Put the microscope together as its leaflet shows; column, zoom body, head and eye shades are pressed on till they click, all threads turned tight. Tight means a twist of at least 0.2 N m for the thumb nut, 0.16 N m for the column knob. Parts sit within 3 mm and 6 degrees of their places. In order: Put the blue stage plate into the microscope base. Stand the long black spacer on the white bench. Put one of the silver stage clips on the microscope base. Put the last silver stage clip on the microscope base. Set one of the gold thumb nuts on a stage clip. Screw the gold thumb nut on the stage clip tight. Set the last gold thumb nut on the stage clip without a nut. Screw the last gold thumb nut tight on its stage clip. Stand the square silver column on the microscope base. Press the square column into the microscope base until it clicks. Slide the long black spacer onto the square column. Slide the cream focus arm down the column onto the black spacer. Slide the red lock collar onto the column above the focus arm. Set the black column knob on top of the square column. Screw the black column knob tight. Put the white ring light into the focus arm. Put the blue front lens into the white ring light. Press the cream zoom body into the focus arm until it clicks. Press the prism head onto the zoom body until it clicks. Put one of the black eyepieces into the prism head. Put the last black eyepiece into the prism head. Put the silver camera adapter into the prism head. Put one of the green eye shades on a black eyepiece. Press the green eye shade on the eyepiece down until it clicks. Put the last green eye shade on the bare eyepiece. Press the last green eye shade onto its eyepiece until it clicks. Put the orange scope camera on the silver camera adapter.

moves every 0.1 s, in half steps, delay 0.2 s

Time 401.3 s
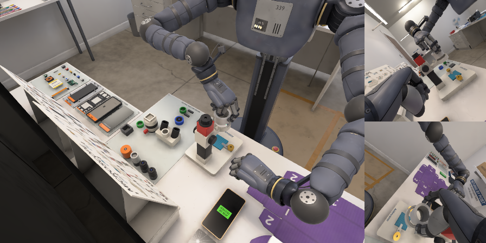C549 R526640379500600500572500431052t515511624i525578625m507579625r490542556l478541551e464603460 L533652331469587539554550433000t521456580i517452624m506456574r490460566l478461560e614611349

Rt503519498m499490498r500501499
hold
hold
hold
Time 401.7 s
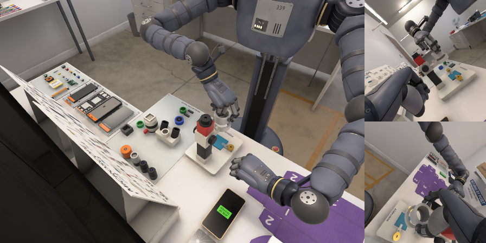C549 R526640379500600500572500431052t515511624i525578625m507579625r490542556l478541551e464603460 L533653331469587539554550433000t521456580i517452624m506456574r490460566l478461560e614611349

R503506502
R503512502
R502514501
R501514503t500519498m500491498
